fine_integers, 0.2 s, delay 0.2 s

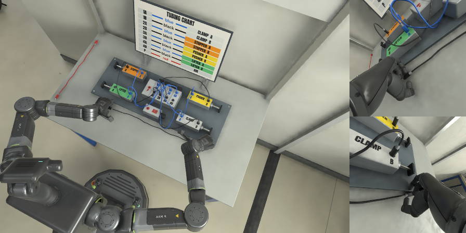R 540 -441 826, -4 -7 -100, 88 -47 0, 13, tips 17 27 106, 17 67 107, 6 43 74, -10 40 66, -21 39 59. L 506 143 819, 0 9 -100, -100 -6 -1, 13, tips 18 -27 106, 17 -67 108, 6 -43 74, -10 -40 66, -21 -39 60. Base. Camera 184 -425 2094, 33 15 -93, 42 -91 0
53975,-44107,82564,26525,15931,-1059,1253,1703,2747,10582,1737,6671,10698,647,4329,7372,-991,3986,6596,-2127,3917,5931,50650,14259,81931,-22393,21075,863,1303,1750,-2694,10636,1733,-6666,10775,648,-4327,7387,-992,-4026,6589,-2143,-3936,6006,0,0,0

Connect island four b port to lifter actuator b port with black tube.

52331,-44874,82176,24373,18920,-1018,1311,1724,2762,10627,1744,6719,10775,647,4334,7386,-996,3984,6582,-2102,3910,5938,50282,14201,81410,-22392,21091,894,1316,1672,-2700,10596,1734,-6650,10776,574,-4401,7410,-996,-4018,6537,-2120,-3936,5990,-5,-6,-1
